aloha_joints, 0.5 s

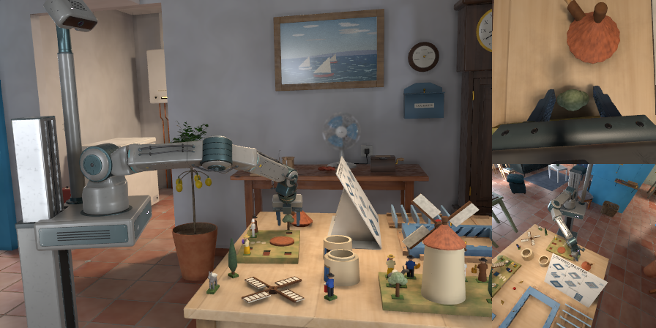R joints -164 -84 -116 70 -57 47 -39, 692 247 841, 7 43 -90, 98 -19 -1, 62. Torso joints 592. Base. Camera 479 -1531 1347, 3 99 -15, 100 -4 -4
[-2.854, -1.470, -2.020, 1.226, -1.001, 0.819, -0.685, 0.56, 0.592, 0.000, 0.000, 0.000]

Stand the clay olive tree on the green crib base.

[-2.854, -1.470, -2.021, 1.228, -1.002, 0.817, -0.682, 0.32, 0.592, 0.000, 0.000, 0.000]
